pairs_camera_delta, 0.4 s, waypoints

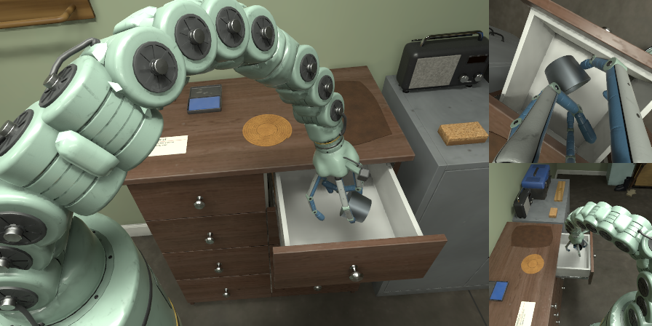R 252 99 822, 39 71 59, -83 -1 56, 112, tips 0 42 112, 37 -12 196, 42 58 191, -42 58 191, -37 -12 196. Camera 1624, -8 -69 -72

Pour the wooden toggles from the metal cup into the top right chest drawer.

position x=+3 y=+40 z=+42 rotation rx=-6.8 ry=+10.6 rz=-10.6 grip=+1 thumb thumb_x=+0 thumb_y=+0 thumb_z=+1 index index_x=-9 index_y=+3 index_z=-2 middle middle_x=+0 middle_y=+0 middle_z=+0 ring ring_x=+0 ring_y=+0 ring_z=+0 little little_x=+9 little_y=+3 little_z=-2
